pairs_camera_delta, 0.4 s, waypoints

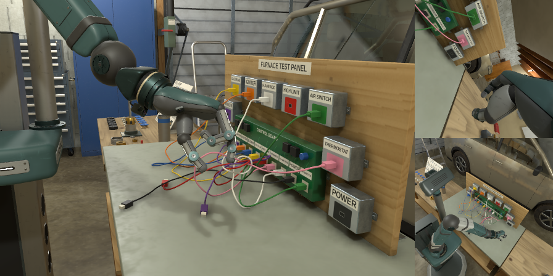R 13 35 582, 30 93 -21, 95 -30 2, 18, tips 15 24 124, 15 70 125, 7 44 75. Base. Camera 395, 0 -97 -24

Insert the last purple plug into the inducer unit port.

position x=-12 y=+17 z=+44 rotation rx=-13.7 ry=-23.6 rz=+14.5 grip=-1 thumb thumb_x=+0 thumb_y=+0 thumb_z=+0 index index_x=+0 index_y=+0 index_z=+0 middle middle_x=+0 middle_y=+0 middle_z=+0 | base forward=+1 left=+0 turn_left=+0.0
